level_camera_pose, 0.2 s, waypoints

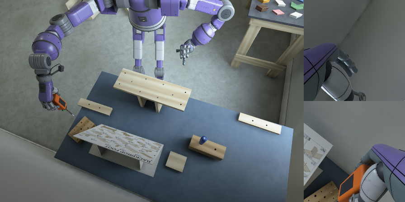R -531 856 395, 5 100 -3, -19 -2 -98, 35, tips 3 18 123, 17 66 124, 5 70 125, -15 69 122. L 110 963 695, -13 -2 -99, 22 98 -4, 44, tips 15 -17 125, 21 -76 125, 4 -76 125, -12 -77 121. Base. Camera 1194, -7 91 41, 100 8 0
R367714349505600497481498402035t500500500i500500500m500500500r500500500 L527741424487498401522598496044t500500500i500500500m500500500r500500500 B500500500

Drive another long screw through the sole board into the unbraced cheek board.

R367715347505600498481499402020t513554476i503470487m500484493r502492498 L527741423487499401522597496044t500501500m501499500 B494502501
